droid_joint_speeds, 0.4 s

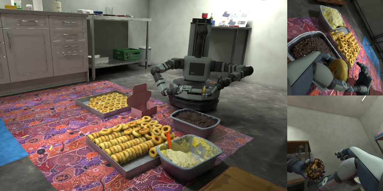R joints 83 39 46 93 -67 -5 -41, 531 -41 320, 9 99 -6, 77 -3 64, 81, tips 12 -11 103, 18 88 104, 3 89 106, -11 90 102. L joints 98 51 73 104 16 -10 31, 546 51 322, -4 -100 -7, -74 -2 67, 59, tips 13 1 104, 17 -71 105, 3 -72 105, -11 -67 103. Torso joints 17. Base. Camera 2334 -89 834, -93 -18 -31, -20 98 4

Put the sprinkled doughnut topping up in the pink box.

[-0.13, -0.22, 0.13, -0.34, -0.12, -0.18, 0.13, 0.00, 0.000, 0.000, 0.000, 0.000, 0.000, 0.000, 0.000, 0.000, 0.000, 0.000, 0.000, 0.000, -0.03, 0.08, 0.04, 0.10, -0.04, 0.06, 0.19, 0.29, 0.000, 0.000, 0.000, 0.000, 0.000, 0.000, 0.000, 0.000, 0.000, 0.000, 0.000, 0.000, 0.000, 0.000, 0.000, 0.000]
